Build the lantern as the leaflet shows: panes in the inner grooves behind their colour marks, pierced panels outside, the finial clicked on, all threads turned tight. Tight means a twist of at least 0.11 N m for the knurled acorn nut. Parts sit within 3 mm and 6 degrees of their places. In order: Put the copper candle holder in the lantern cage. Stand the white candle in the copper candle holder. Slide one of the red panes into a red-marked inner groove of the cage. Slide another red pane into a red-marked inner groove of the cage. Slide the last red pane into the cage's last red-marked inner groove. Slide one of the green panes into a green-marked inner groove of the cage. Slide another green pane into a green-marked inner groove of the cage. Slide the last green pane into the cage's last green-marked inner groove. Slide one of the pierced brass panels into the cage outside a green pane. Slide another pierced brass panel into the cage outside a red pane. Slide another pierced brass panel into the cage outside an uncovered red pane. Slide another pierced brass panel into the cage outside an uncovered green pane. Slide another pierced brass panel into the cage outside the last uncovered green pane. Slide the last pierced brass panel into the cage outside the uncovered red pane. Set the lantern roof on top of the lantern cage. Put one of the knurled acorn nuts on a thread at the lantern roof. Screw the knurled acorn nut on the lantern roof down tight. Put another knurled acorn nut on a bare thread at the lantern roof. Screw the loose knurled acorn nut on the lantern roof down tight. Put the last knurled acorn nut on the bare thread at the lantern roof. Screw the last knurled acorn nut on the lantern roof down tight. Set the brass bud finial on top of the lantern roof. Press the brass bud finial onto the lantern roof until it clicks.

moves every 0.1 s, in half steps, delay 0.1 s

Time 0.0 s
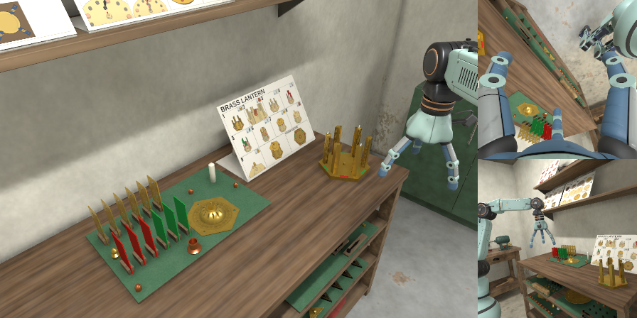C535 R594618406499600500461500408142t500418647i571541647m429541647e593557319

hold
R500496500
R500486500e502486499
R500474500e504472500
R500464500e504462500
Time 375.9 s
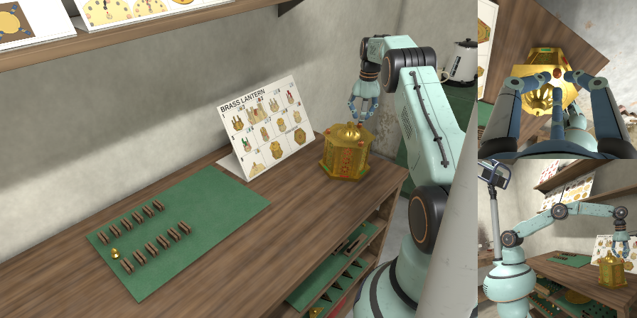C535 R603646525500600500571500430024t500480646i518510647m483510646e592572439

R469452483500490500500m495503500
R442474467501482502500
R421490454502476504500i501501500
R409500448502472505500
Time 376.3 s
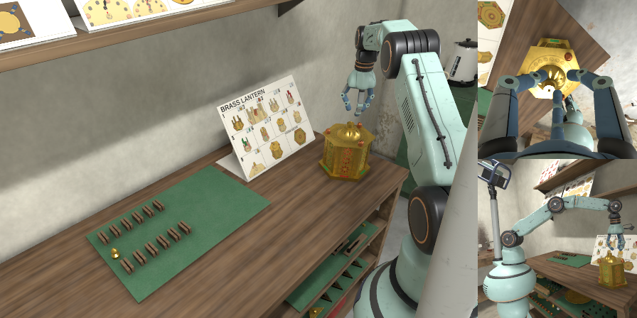C535 R593638519499600501578502437036t500473646i522513647m477513646e588562434

R406506445504470505500
R406510445504470505500
R406510445503470503500
R404510446503468503500
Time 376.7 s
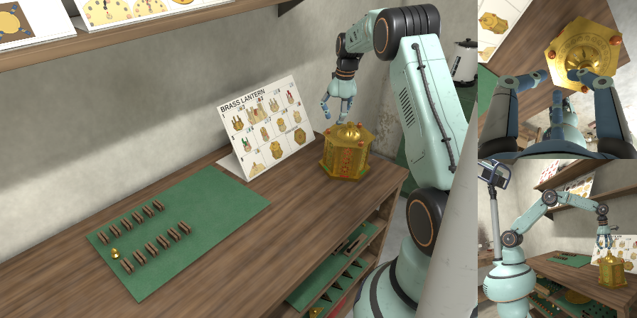C535 R573639508495600504590506457037t500473646i523513647m477513646e579547425

R407508447504470505500
R407510447504470505500
R406510445504470505500
R406510445503470503500
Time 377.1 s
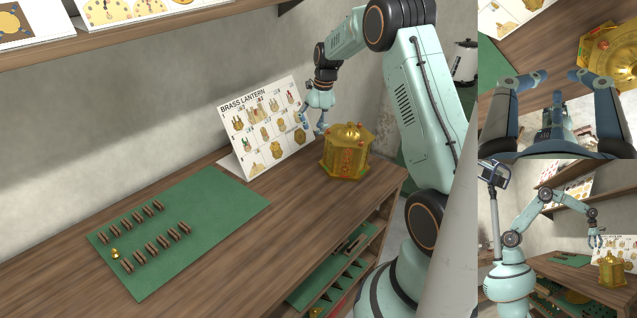C535 R552641496492599506597509479037t500473646i523513647m477513646e570539416

R407508447505470502500
R405510448506470504500
R405510448506470504500
R407510447506470504500
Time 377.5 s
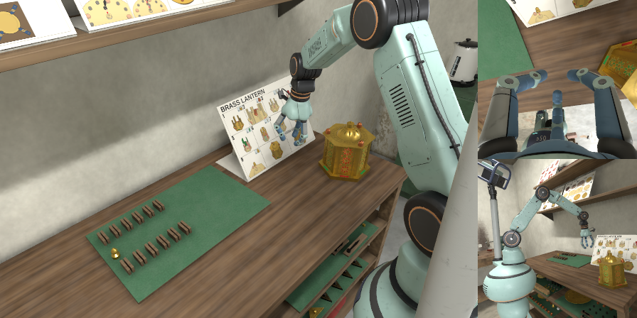C535 R531643484489599508599511502037t500473646i523513647m477514646e562535409

R404510446506470504500
R407510447505470502500
R407512447505470502500
R406514445508470503500
